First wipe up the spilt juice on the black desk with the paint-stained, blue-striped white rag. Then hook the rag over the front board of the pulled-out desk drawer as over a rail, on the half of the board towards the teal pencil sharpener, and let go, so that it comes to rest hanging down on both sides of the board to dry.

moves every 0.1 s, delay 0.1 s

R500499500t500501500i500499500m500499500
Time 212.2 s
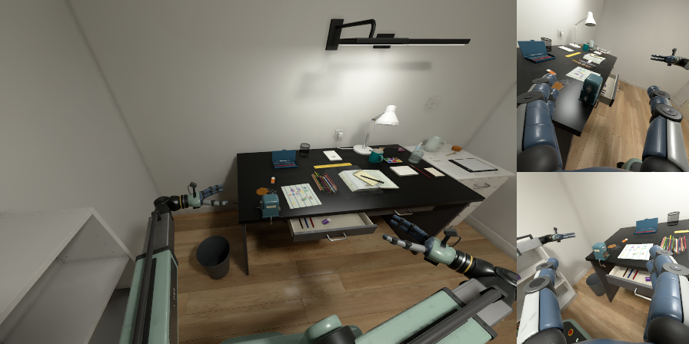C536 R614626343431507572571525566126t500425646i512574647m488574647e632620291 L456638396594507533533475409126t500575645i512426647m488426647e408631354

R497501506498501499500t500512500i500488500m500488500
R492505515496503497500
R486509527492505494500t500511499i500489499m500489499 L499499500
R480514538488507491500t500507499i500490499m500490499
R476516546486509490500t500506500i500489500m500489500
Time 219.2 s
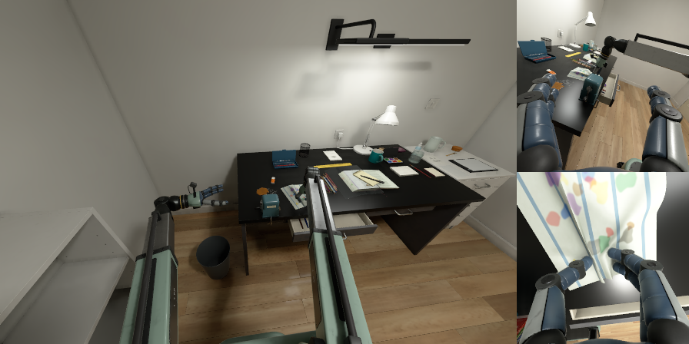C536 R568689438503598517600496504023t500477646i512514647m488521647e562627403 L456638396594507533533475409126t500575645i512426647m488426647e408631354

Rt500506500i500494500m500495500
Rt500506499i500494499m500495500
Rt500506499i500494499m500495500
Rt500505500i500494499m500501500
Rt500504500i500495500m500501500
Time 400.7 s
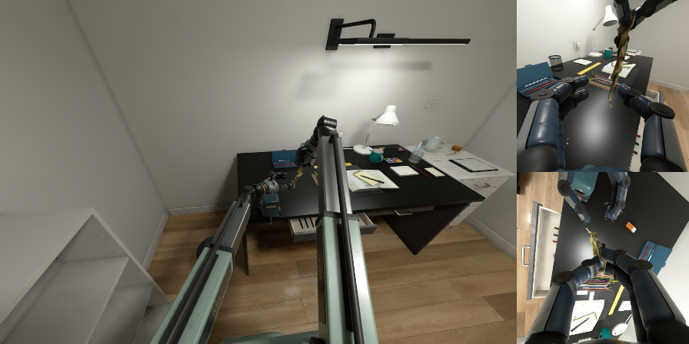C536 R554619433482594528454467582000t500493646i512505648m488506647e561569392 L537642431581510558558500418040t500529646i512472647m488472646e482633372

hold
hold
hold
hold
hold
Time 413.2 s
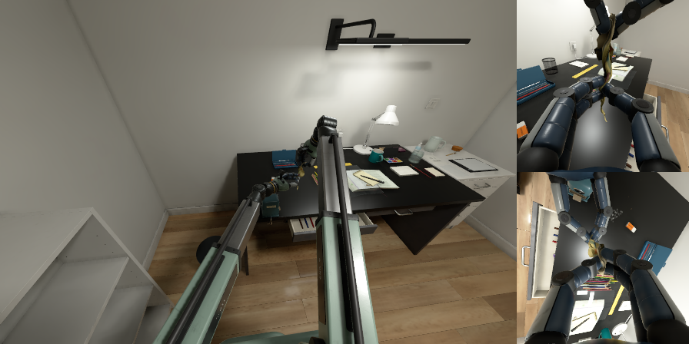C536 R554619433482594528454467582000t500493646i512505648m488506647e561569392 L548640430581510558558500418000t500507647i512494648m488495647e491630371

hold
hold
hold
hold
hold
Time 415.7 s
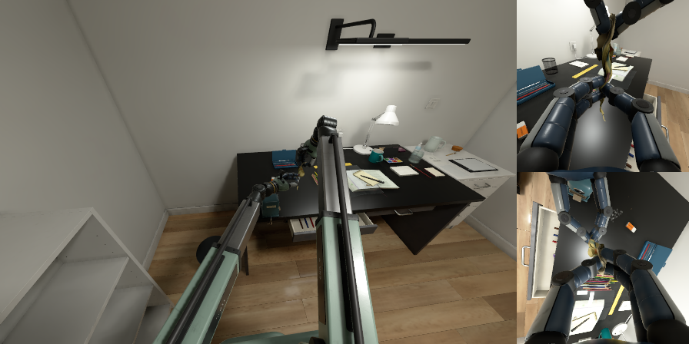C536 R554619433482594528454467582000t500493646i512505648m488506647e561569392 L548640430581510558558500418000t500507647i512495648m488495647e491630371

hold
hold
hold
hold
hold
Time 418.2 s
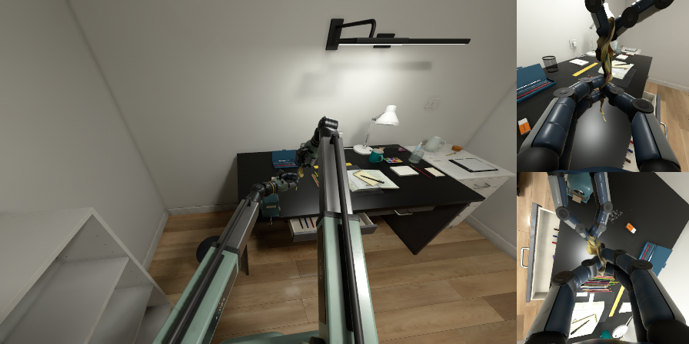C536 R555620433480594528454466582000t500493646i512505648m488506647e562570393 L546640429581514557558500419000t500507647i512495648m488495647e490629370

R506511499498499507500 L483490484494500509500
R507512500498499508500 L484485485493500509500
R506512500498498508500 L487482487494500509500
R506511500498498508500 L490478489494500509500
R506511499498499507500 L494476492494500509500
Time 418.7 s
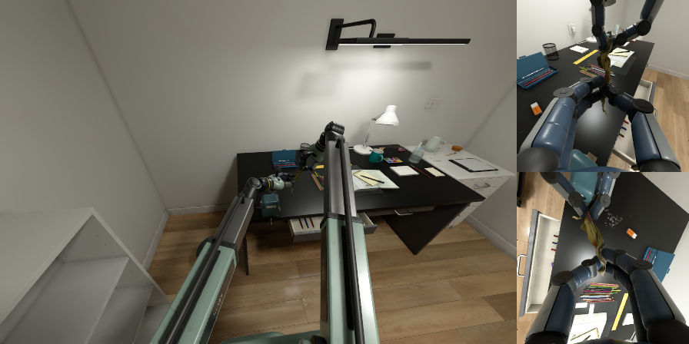C536 R557625433469592525457463582000t500493646i512505648m488506647e569575394 L539635423578529556558500419000t500507647i512495648m488495647e485618365

R505511499498499507500 L497475494494500509500
R505510500499499506500 L501477497494500508500
R504508500499499505500 L504479498495500507500
R503505500 L504486499
R501502499499500502500
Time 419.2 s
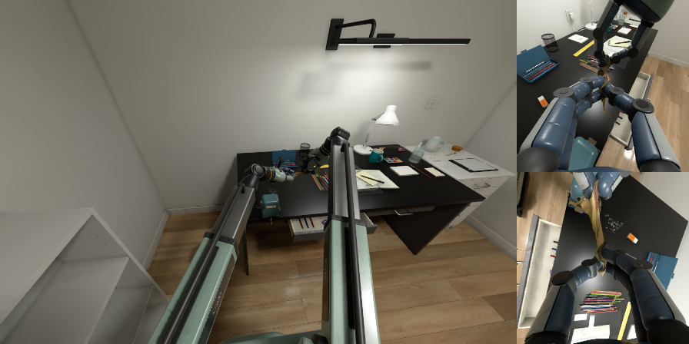C536 R559630433461589522459461582000t500493646i512505648m488506647e576581396 L539626421573543553558500419000t500507647i512495648m488495647e487604365

hold
hold
hold
hold
hold
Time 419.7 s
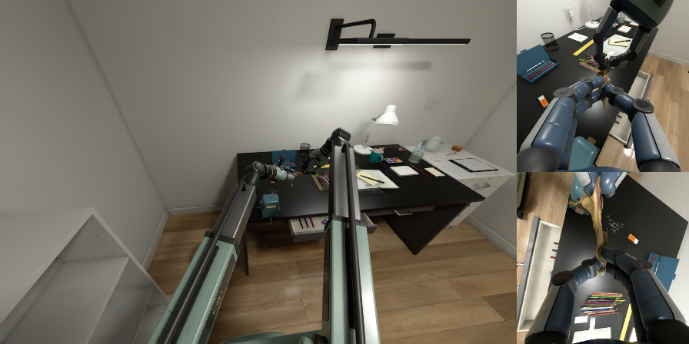C536 R559631433460589522459461583000t500493646i512505648m488506647e577582396 L540625421573544552558500419000t500507647i512495648m488495647e488601365

hold
hold
hold
hold
hold
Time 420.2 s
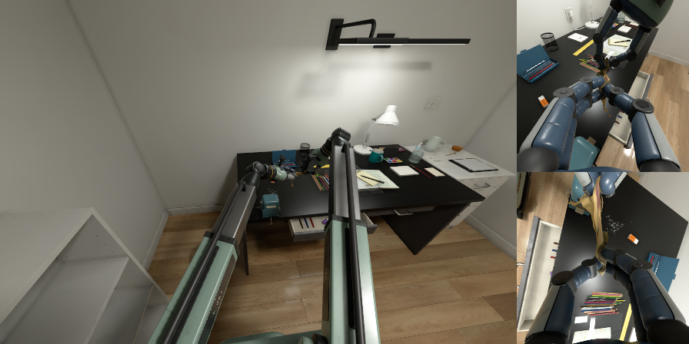C536 R559631433460589522459461583000t500493646i512505648m488506647e577582396 L540625421573544552558500419000t500507647i512495648m488495647e488601365

hold
hold
hold
hold
hold
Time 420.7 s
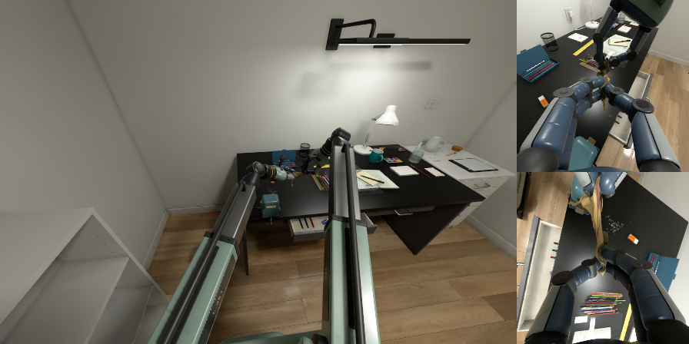C536 R559631433460589522459461583000t500493646i512505648m488506647e577582396 L540625421573544552558500419000t500507647i512495648m488495647e488601365

hold
hold
hold
hold
hold
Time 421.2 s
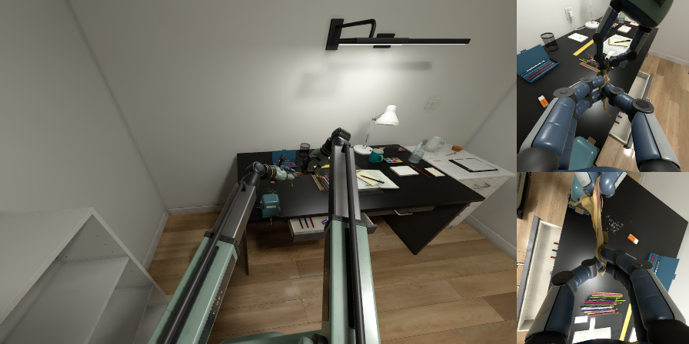C536 R559631433460589522459461583000t500493646i512505648m488506647e577582396 L540625421573544552558500419000t500507647i512495648m488495647e488601365

hold
hold
hold
hold
hold
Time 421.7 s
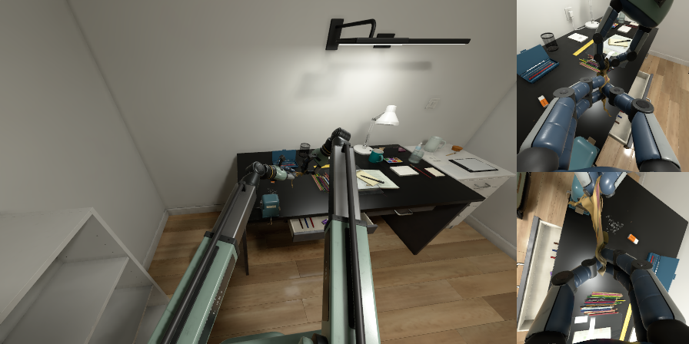C536 R559631433460589522459461583000t500493646i512505648m488506647e577582396 L540625421573544552558500419000t500507647i512495648m488495647e488601365

hold
hold
hold
hold
hold
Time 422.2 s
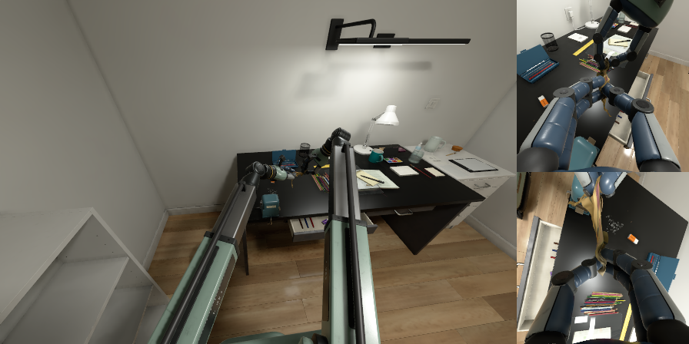C536 R559631433460589522459461583000t500493646i512505648m488506647e577582396 L540625421573544552558500419000t500507647i512495648m488495647e488601365

hold
hold
hold
hold
hold
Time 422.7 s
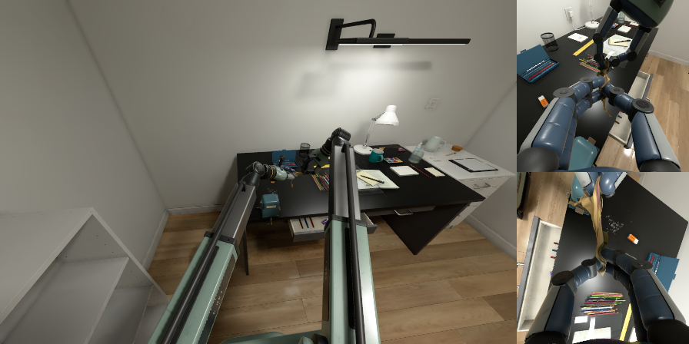C536 R559631433460589522459461583000t500493646i512505648m488506647e577582396 L540625421573544552558500419000t500507647i512495648m488495647e488601365

hold
hold
hold
hold
hold
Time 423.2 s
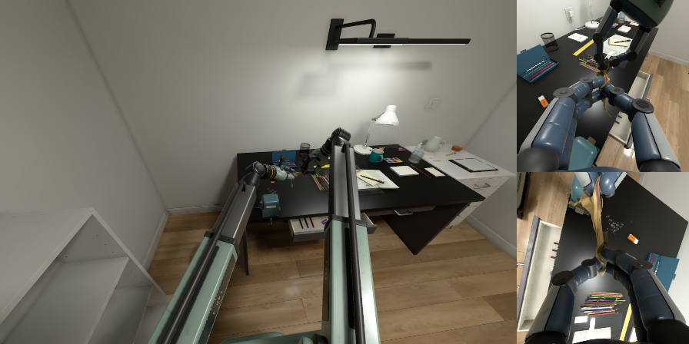C536 R559631433460589522459461583000t500493646i512505648m488506647e577582396 L540625421573544552558500419000t500507647i512495648m488495647e488601365

hold
hold
hold
hold
hold
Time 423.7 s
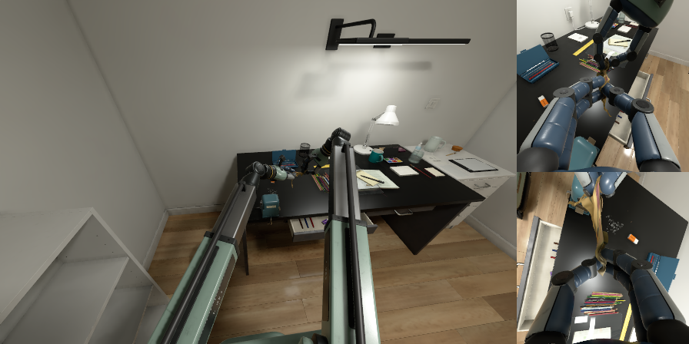C536 R559631433460589522459461583000t500493646i512505648m488506647e577582396 L540625421573544552558500419000t500507647i512495648m488495647e488601365

hold
hold
hold
hold
hold
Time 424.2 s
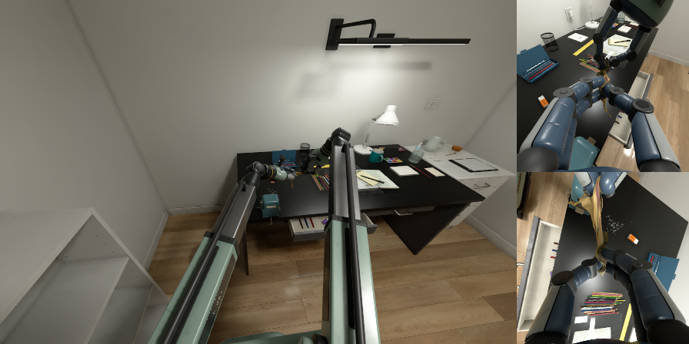C536 R559631433460589522459461583000t500493646i512505648m488506647e577582396 L540625421573544552558500419000t500507647i512495648m488495647e488601365

hold
hold
hold
hold
hold
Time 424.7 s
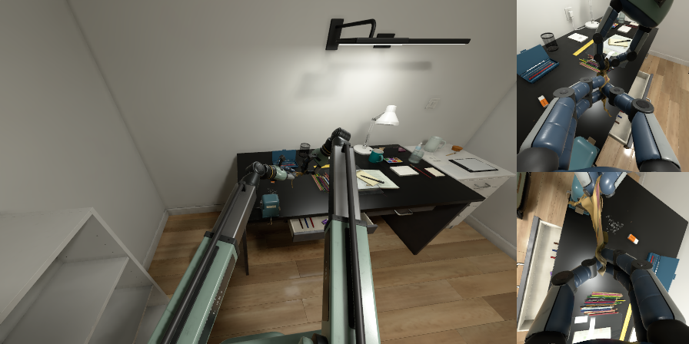C536 R559631433460589522459461583000t500493646i512505648m488506647e577582396 L540625421573544552558500419000t500507647i512495648m488495647e488601365

hold
hold
hold
hold
hold
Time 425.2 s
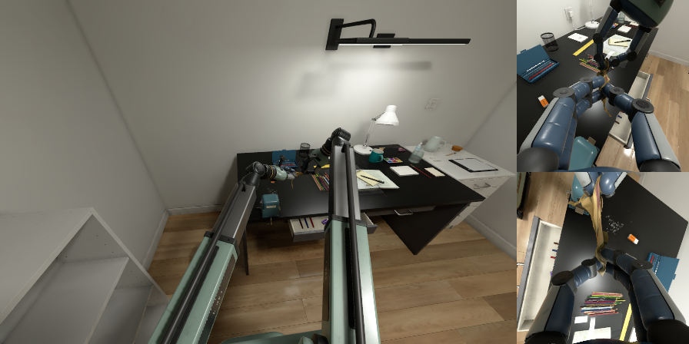C536 R559631433460589522459461583000t500493646i512505648m488506647e577582396 L540625421573544552558500419000t500507647i512495648m488495647e488601365

hold
hold
hold
hold
hold
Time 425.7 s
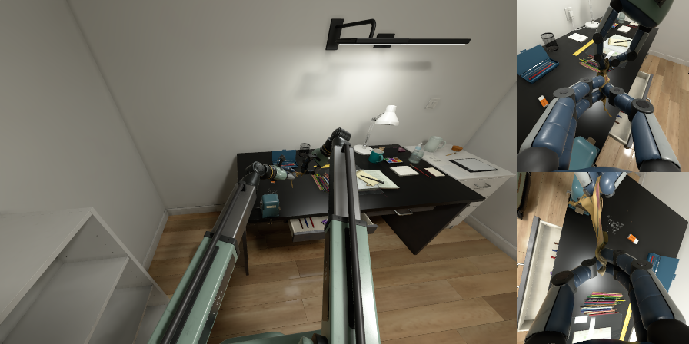C536 R559631433460589522459461583000t500493646i512505648m488506647e577582396 L540625421573544552558500419000t500507647i512495648m488495647e488601365

hold
hold
hold
hold
hold
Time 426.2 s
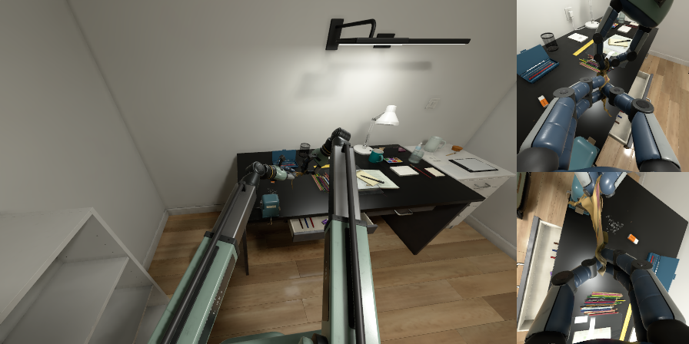C536 R559631433460589522459461583000t500493646i512505648m488506647e577582396 L540625421573544552558500419000t500507647i512495648m488495647e488601365

hold
hold
hold
hold
hold
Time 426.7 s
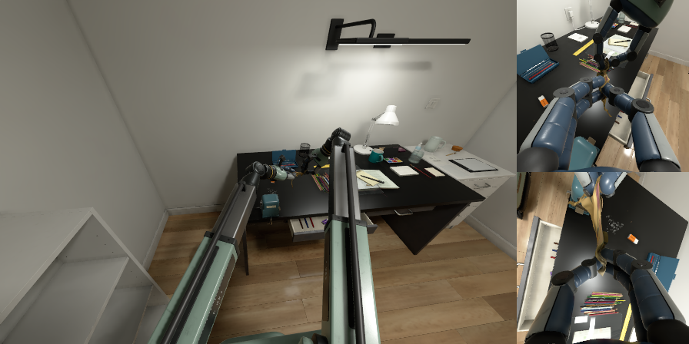C536 R559631433460589522459461583000t500493646i512505648m488506647e577582396 L540625421573544552558500419000t500507647i512495648m488495647e488601365

hold
hold
hold
hold
hold
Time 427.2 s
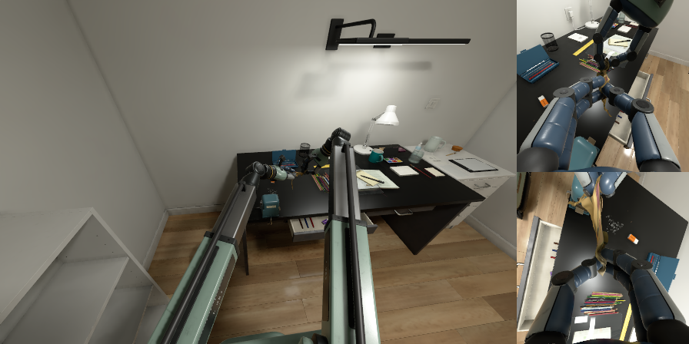C536 R559631433460589522459461583000t500493646i512505648m488506647e577582396 L540625421573544552558500419000t500507647i512495648m488495647e488601365

hold
hold
hold
hold
hold
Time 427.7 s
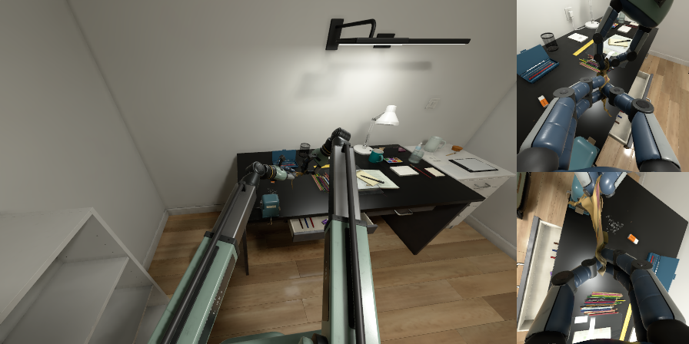C536 R559631433460589522459461583000t500493646i512505648m488506647e577582396 L540625421573544552558500419000t500507647i512495648m488495647e488601365

hold
hold
hold
hold
hold
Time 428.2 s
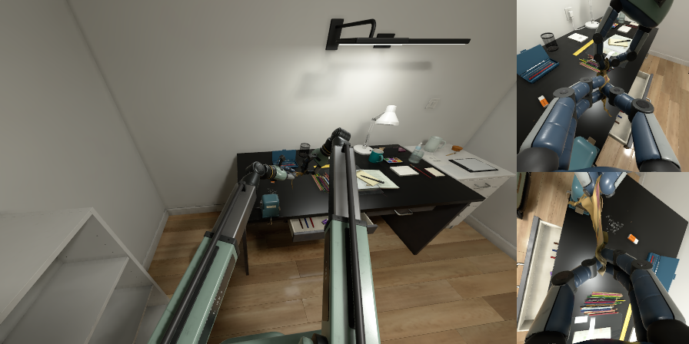C536 R559631433460589522459461583000t500493646i512505648m488506647e577582396 L540625421573544552558500419000t500507647i512495648m488495647e488601365

hold
hold
hold
hold
hold
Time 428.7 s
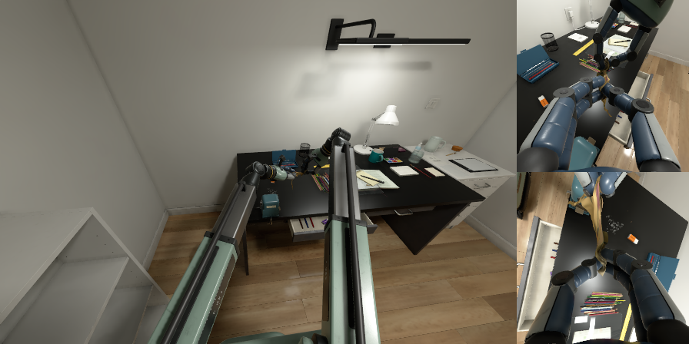C536 R559631433460589522459461583000t500493646i512505648m488506647e577582396 L540625421573544552558500419000t500507647i512495648m488495647e488601365

Li500510495m500508496
Lt500496497i500502498m500501498
Lt500510499i500489499m500489499
Lt500519499i500481499m500482499
Lt500520500i500481499m500481500
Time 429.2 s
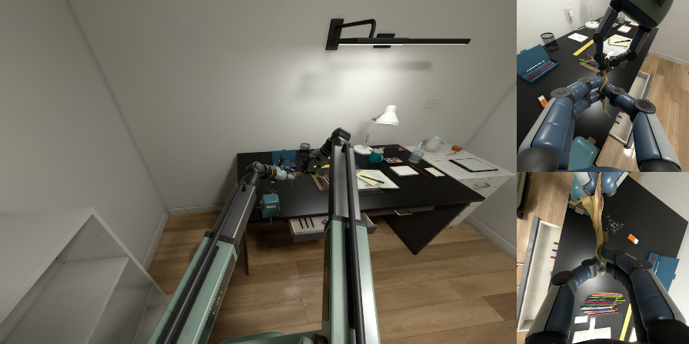C536 R559631433460589522459461583000t500493646i512505648m488506647e577582396 L539625421573544552558500419002t500510645i512491647m488491646e488601365

Lt500513500i500487500m500488500
Lt500505500i500495500
hold
L497497498
L490493493
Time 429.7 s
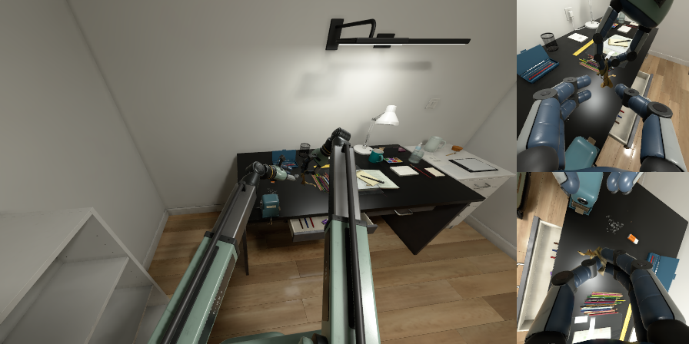C536 R559631433460589522459461583000t500493646i512505648m488506647e577582396 L539625421573544552558500419034t500526646i512475647m488475646e488601365

L481488486
R499498500 L472486479
L468489473500501500500t500507500i500493500m500493500
L467501466501505498500t500519500i500481500m500481500
L468515461501509497500t500519500i500480500m500480500
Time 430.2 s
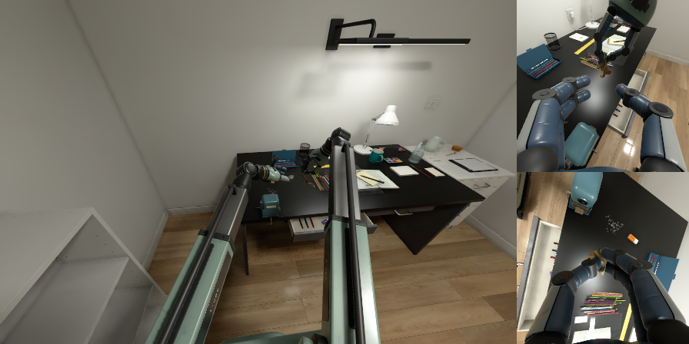C536 R559630433460589522459461583000t500493646i512505648m488506647e577582396 L530621413573544552558500418040t500529646i512472647m488472646e481599359

L469528457502512496500
R501500498 L470536455502514496500
R504503490499503499500 L473544457502514495500
R509506481498507498500 L476549461502514495500
R512508474497510497500 L480556469502512496500
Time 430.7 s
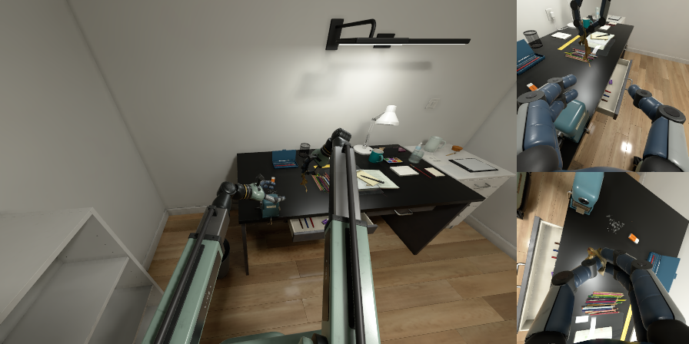C536 R560631432460589522461462584000t500493646i512505648m488506647e577582396 L518635394584537539542500409074t500546646i512455647m488455646e465611347

R514509471497510497500 L483560476502510497500
R514510470497510497500 L486561483501508497500
R514511470497511498500 L489557487500507497500
R513511471497511498500 L492546491500506498500
R513512472496511498500 L495534494500504499500
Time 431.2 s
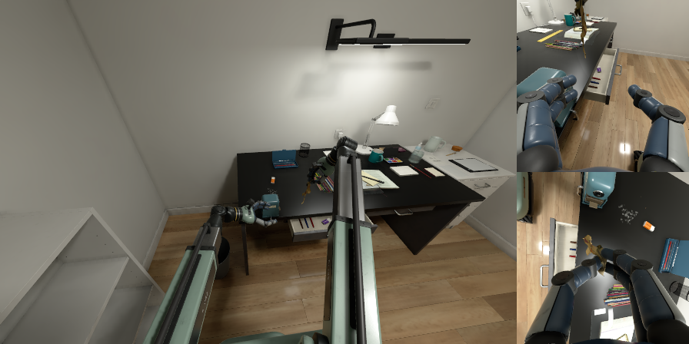C536 R566636419467591524473467590000t500493646i512505648m488506647e578585383 L512660385591531528530500404074t500546646i512455647m488455646e456634343

R511513474497509497500 L497519497
R509514477497508498500 L499508499500501500500
R508515479498507498500
R508516480498507499500
R507516482498507499500
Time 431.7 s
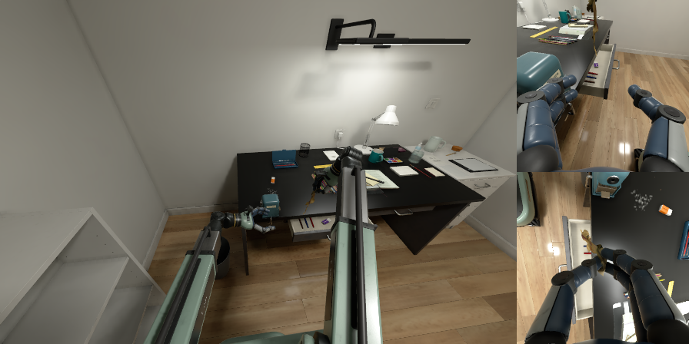C536 R571642409473593524484471594000t500493646i512505648m488506647e579590372 L511667384592531525527500404074t500546646i512455647m488455646e454642344

R506514484498506499500
R503508490499504499500
R501503495
hold
hold
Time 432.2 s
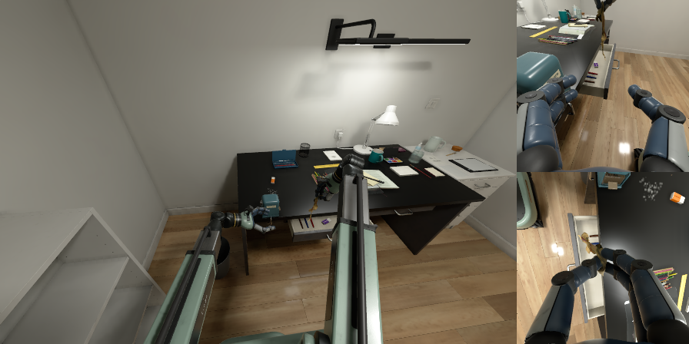C536 R573647404476594524491473596000t500493646i512505648m488506647e579594366 L511667384592531525527500404074t500546646i512455647m488455646e455642344

hold
hold
hold
hold
hold
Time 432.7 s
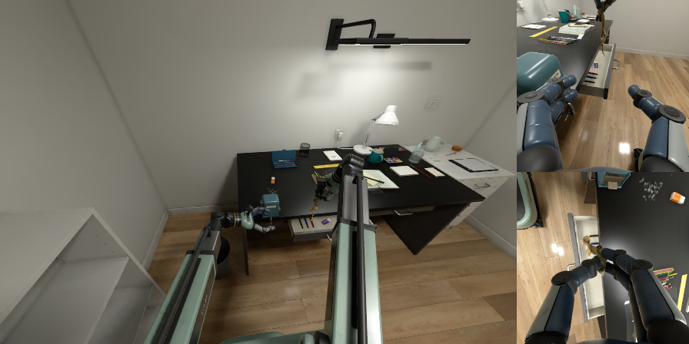C536 R573647404476594524490473596000t500493646i512505648m488506647e579594366 L511667384592531525527500404074t500546646i512455647m488455646e455642344

hold
hold
hold
hold
hold
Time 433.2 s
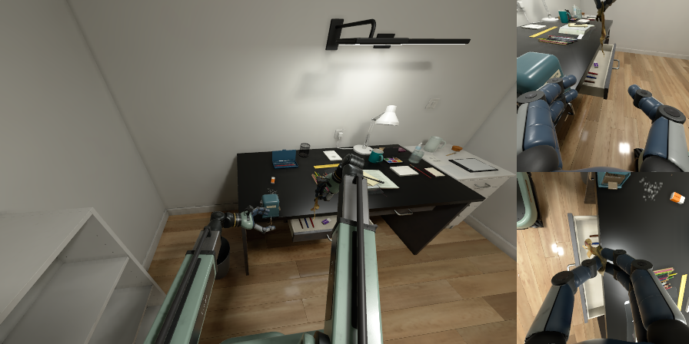C536 R573647404476594524490473596000t500493646i512505648m488506647e579594366 L511667384592531525527500404074t500546646i512455647m488455646e455642344

hold
hold
hold
hold
hold
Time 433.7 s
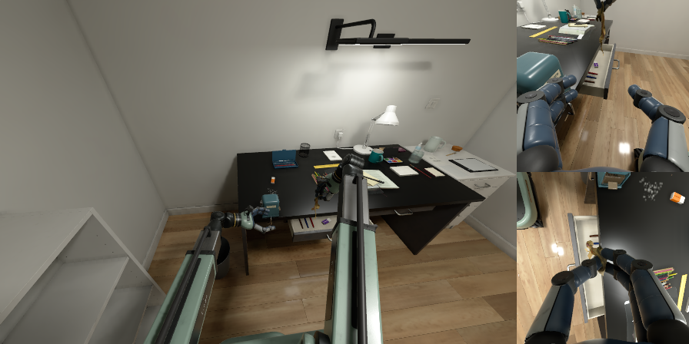C536 R573647404476594524490473596000t500493646i512505648m488506647e579594366 L511667384592531525527500404074t500546646i512455647m488455646e455642344

hold
hold
hold
hold
hold
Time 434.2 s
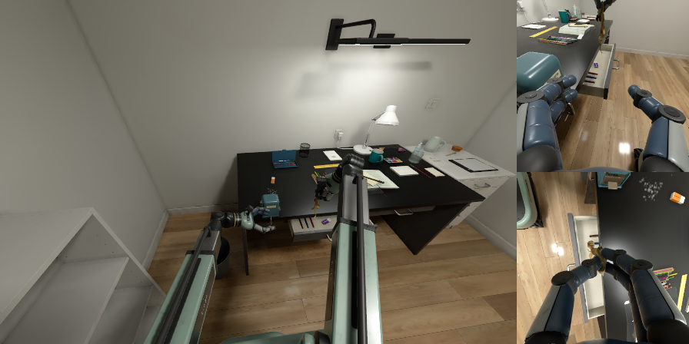C536 R573647404476594524490473596000t500493646i512505648m488506647e579594366 L511667384592531525527500404074t500546646i512455647m488455646e455642344

hold
hold
hold
hold
hold
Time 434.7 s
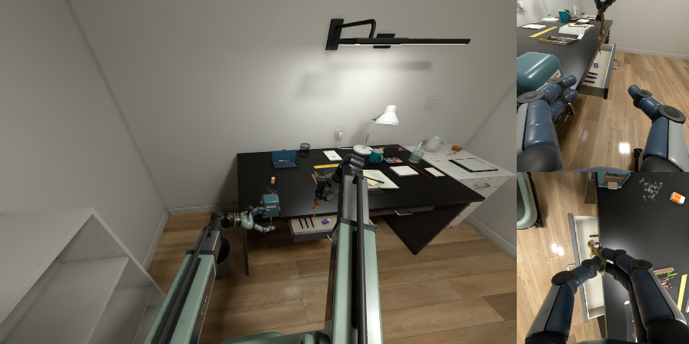C536 R573647404476594524490473596000t500493646i512505648m488506647e579594366 L511667384592531525527500404074t500546646i512455647m488455646e455642344

hold
hold
hold
hold
hold
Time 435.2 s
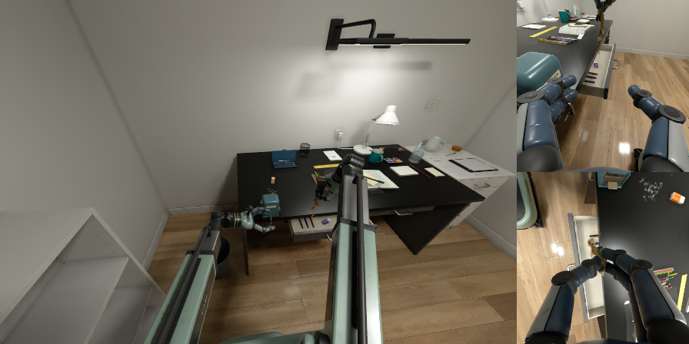C536 R573647404476594524490473596000t500493646i512505648m488506647e579594366 L511667384592531525527500404074t500546646i512455647m488455646e455642344

hold
hold
hold
hold
hold
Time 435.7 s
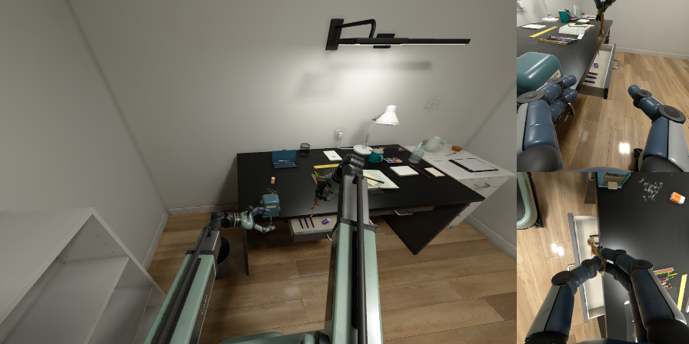C536 R573647404476594524490473596000t500493646i512505648m488506647e579594366 L511667384592531525527500404074t500546646i512455647m488455646e455642344

hold
hold
hold
hold
hold
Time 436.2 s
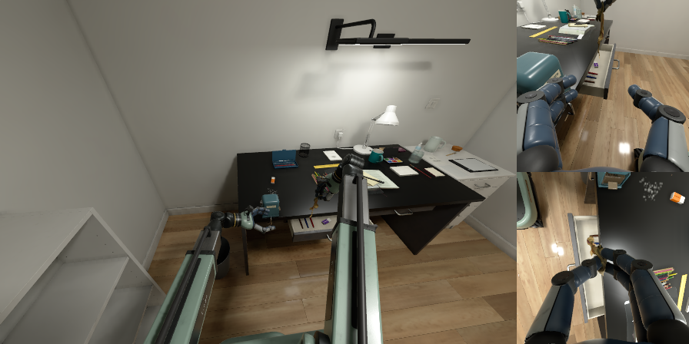C536 R573647404476594524490473596000t500493646i512505648m488506647e579594366 L511667384592531525527500404074t500546646i512455647m488455646e455642344

hold
hold
hold
hold
hold
